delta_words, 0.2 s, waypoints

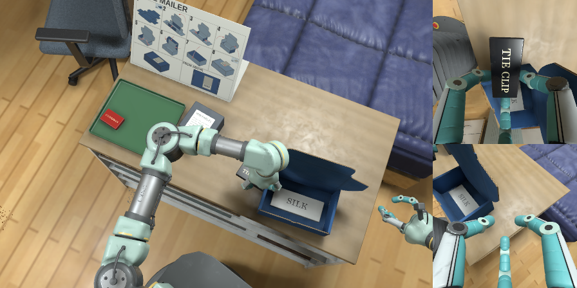R 505 1130 202, -36 69 63, 92 36 14, 40, tips 0 -28 147, 24 14 147, -24 14 147. L 132 1174 298, -1 100 0, 4 0 100, 48, tips 0 33 146, 28 -15 146, -28 -15 146. Base. Camera 2052, 0 94 34, 100 0 0

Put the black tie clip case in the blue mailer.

R right 0 close 1t500500500i500500500m500500500 L right 65 down 15 near 23 ccw 4 close 15t500491497i490508496m509506497 B500500500
